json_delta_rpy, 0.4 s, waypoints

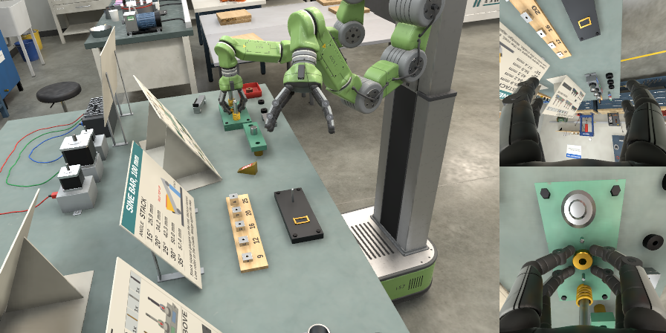R 555 -261 42, 0 0 -100, -99 11 0, 20, tips 19 -19 146, 18 18 145, -18 20 145, -18 -21 145. L 535 435 285, 30 57 -77, -88 47 0, 126, tips 18 74 147, 18 -74 147, -18 -74 147, -18 74 147. Base. Camera 851 1256 737, -18 -82 -54, -96 27 -8

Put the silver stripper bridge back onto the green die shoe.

{"right": {"position": {"x": -0.5, "y": 1.0, "z": 11.9}, "grip": 0.23, "thumb": {"thumb_x": 0.0, "thumb_y": -4.0, "thumb_z": 0.5}, "index": {"index_x": 0.0, "index_y": 4.9, "index_z": 0.9}, "middle": {"middle_x": 0.0, "middle_y": 2.1, "middle_z": 0.8}, "ring": {"ring_x": 0.0, "ring_y": -1.0, "ring_z": 1.0}}, "left": {"position": {"x": -0.1, "y": 0.1, "z": 0.1}}}
